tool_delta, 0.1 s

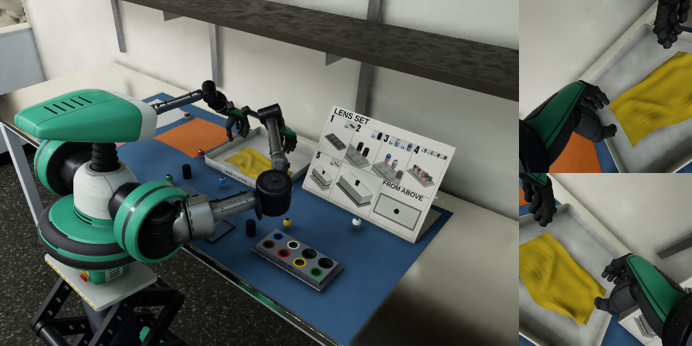R 60 812 1351, -6 100 0, 52 3 86, 41, tips 14 19 125, 21 75 125, 4 75 125, -12 76 122, -28 77 110. L -86 817 1479, -1 100 -6, -78 -4 -62, 42, tips 15 -19 124, 21 -75 125, 4 -75 125, -13 -76 122, -28 -78 109. Base. Camera 906, 0 55 83, 100 0 0

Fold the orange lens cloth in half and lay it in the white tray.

R500500500500500500501t500500500i500500500m500499500r500500500l500500500 L500500499500500500501t500500500i500500500m500500500r500500500l500500500 B500502500
